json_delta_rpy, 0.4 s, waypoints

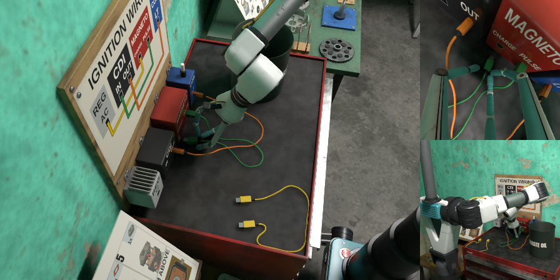R 663 -56 13, 49 10 -86, 19 -98 0, 21, tips 0 -36 199, 7 4 199, -5 4 198. Camera 457 484 857, 17 -53 -83, -96 -29 -1

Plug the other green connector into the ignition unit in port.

{"arm": {"position": {"x": 9.6, "y": 2.9, "z": 0.4}, "grip": 0.17, "thumb": {"thumb_x": 0.0, "thumb_y": -0.2, "thumb_z": 0.0}, "index": {"index_x": 0.0, "index_y": 0.1, "index_z": 0.0}, "middle": {"middle_x": -14.7, "middle_y": 2.1, "middle_z": 5.5}}}
